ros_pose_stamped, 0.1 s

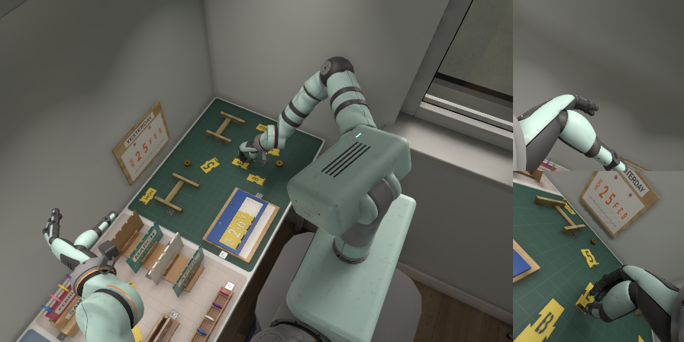R 443 -366 51, 0 0 -100, 100 2 0, 12, tips 13 27 104, 20 52 105, 5 52 105. L 452 201 587, 44 -85 -28, -89 -45 -1, 81, tips 13 10 103, 18 -89 104, 3 -89 105. Base. Camera 38 335 1196, 26 -49 -83, -88 -47 0
right_pose: {position: {x: 0.4434, y: -0.3661, z: 0.0511}, orientation: {x: 0.701, y: 0.713, z: 0.003, w: 0.001}}
right_gripper: {position: 0.0117}
right_thumb: {thumb_x: 0.0126, thumb_y: 0.0274, thumb_z: 0.1043}
right_index: {index_x: 0.0196, index_y: 0.0516, index_z: 0.1052}
right_middle: {middle_x: 0.0051, middle_y: 0.0518, middle_z: 0.1053}
left_pose: {position: {x: 0.4521, y: 0.2012, z: 0.5868}, orientation: {x: 0.680, y: -0.421, z: 0.513, w: 0.310}}
left_gripper: {position: 0.0806}
left_thumb: {thumb_x: 0.0127, thumb_y: 0.0103, thumb_z: 0.1033}
left_index: {index_x: 0.0178, index_y: -0.0890, index_z: 0.1043}
left_middle: {middle_x: 0.0034, middle_y: -0.0895, middle_z: 0.1053}
base: {forward: 0.0000, left: 0.0000, turn_left: 0.000}

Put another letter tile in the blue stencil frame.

right_pose: {position: {x: 0.4472, y: -0.3717, z: 0.0455}, orientation: {x: 0.704, y: 0.710, z: -0.003, w: 0.003}}
right_gripper: {position: 0.0111}
right_thumb: {thumb_x: 0.0127, thumb_y: 0.0276, thumb_z: 0.1043}
right_index: {index_x: 0.0197, index_y: 0.0510, index_z: 0.1053}
right_middle: {middle_x: 0.0050, middle_y: 0.0519, middle_z: 0.1053}
left_pose: {position: {x: 0.4522, y: 0.2014, z: 0.5868}, orientation: {x: 0.680, y: -0.421, z: 0.513, w: 0.310}}
